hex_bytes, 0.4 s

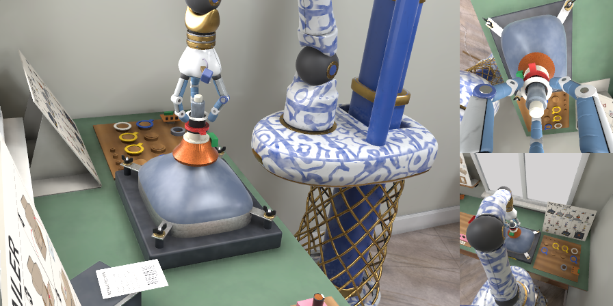R -35 453 1063, 1 100 0, -95 1 32, 49, tips 0 -32 147, 28 17 147, -29 17 146. Base. Camera 711, 4 46 89, 100 -8 0

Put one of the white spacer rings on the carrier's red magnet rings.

8067F38CE800800800C0F800800800800800800800800800800800800
